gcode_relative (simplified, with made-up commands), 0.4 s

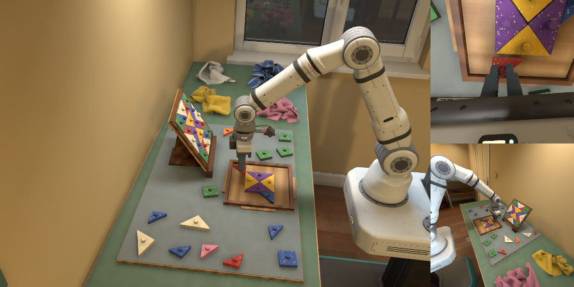R 558 16 69, 0 0 -100, -15 99 0, 12. Base. Camera 522 1093 925, 10 -81 -58, -99 -13 2

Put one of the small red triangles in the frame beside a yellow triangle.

G91 G1 X1.3 Y0.2 Z-5.6 A0.0 B0.0 C0.0 S7.6
